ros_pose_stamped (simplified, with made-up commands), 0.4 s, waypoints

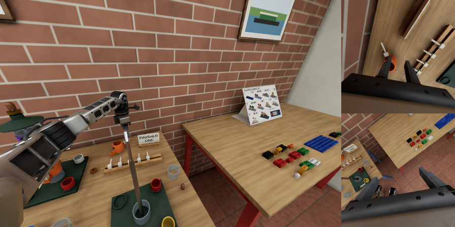R 339 -267 434, 54 20 -82, 34 -94 0, 110. L 518 480 120, 0 -1 -100, -57 -82 0, 36. Base. Camera 124 37 498, 83 36 -43, 40 -92 0
right_pose: {position: {x: 0.3388, y: -0.2666, z: 0.4343}, orientation: {x: -0.939, y: -0.164, z: -0.296, w: 0.053}}
right_gripper: {position: 0.1100}
left_pose: {position: {x: 0.5180, y: 0.4802, z: 0.1200}, orientation: {x: 0.955, y: -0.297, z: 0.000, w: 0.003}}
left_gripper: {position: 0.0358}
base: {forward: 0.0000, left: 0.0000, turn_left: 0.000}

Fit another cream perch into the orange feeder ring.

right_pose: {position: {x: 0.3388, y: -0.2666, z: 0.4343}, orientation: {x: -0.939, y: -0.165, z: -0.296, w: 0.053}}
left_pose: {position: {x: 0.5021, y: 0.4085, z: 0.1317}, orientation: {x: 0.756, y: -0.654, z: 0.003, w: 0.003}}
